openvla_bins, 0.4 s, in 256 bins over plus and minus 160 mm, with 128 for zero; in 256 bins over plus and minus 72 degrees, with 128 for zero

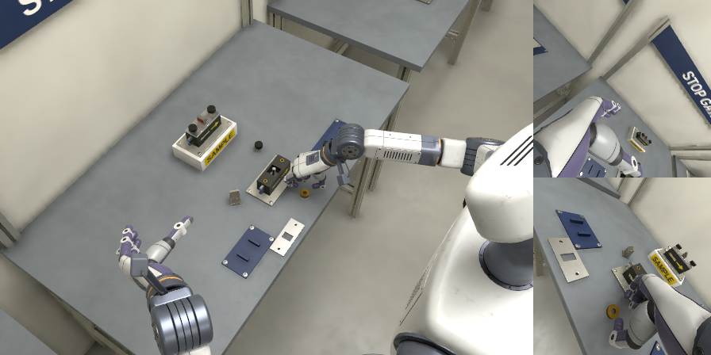R 109 29 1384, 0 58 82, -100 -4 4, 23, tips 17 21 107, 17 73 107, 6 43 74, -10 40 66, -21 39 60. L -188 87 837, 15 -64 75, 92 -20 -35, 96, tips 15 12 123, 21 -106 124, 4 -106 125, -13 -107 122, -28 -104 102. Camera 1175, 0 -58 -82

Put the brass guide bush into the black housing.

128 130 131 128 128 128 61 128 128 128 128 128 128 128 128 128 128 128 128 128 128 128 128 128 128 128 128 128 255 128 128 128 128 128 128 128 128 128 128 128 128 128 128 128
